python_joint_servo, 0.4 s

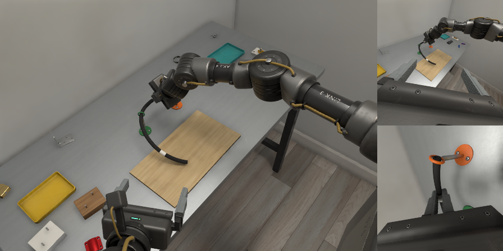R joints 85 21 -103 41 -42 -17 28, 833 -345 883, 64 -16 -75, -74 9 -66, 11. L joints 71 37 -43 135 -65 -16 -69, 476 45 1135, 40 -83 -39, -90 -43 -1, 110. Torso joints 708. Camera 220 241 1688, 41 -51 -76, -81 -59 -4
right.servo_j([1.477, 0.366, -1.796, 0.721, -0.738, -0.294, 0.487])
right.gripper.move(0.011)
left.servo_j([1.238, 0.649, -0.747, 2.362, -1.133, -0.274, -1.212])
left.gripper.move(0.110)
torso.move(0.708)

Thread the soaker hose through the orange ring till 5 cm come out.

right.servo_j([1.477, 0.444, -1.729, 0.813, -0.776, -0.370, 0.620])
right.gripper.move(0.000)
left.servo_j([1.239, 0.648, -0.747, 2.363, -1.134, -0.275, -1.211])
